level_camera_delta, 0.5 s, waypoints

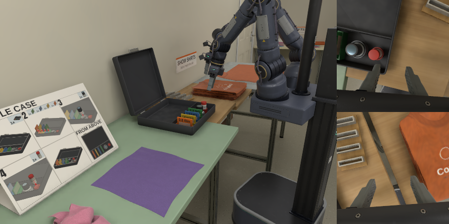R 245 346 1535, -18 96 21, 73 -1 68, 66. L 213 380 1302, -23 97 3, 36 5 93, 47. Base. Camera 514, -1 37 93, 100 4 0

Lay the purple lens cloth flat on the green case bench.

R391527486513501513486 L527501529493539482499 B500500500
